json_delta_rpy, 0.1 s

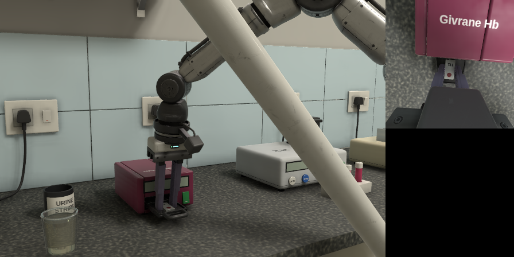R 390 264 36, 18 -1 -98, -8 -100 0, 19. Camera -253 612 285, 83 -53 -13, -54 -84 0

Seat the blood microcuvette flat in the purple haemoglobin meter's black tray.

{"arm": {"grip": 0.43}}
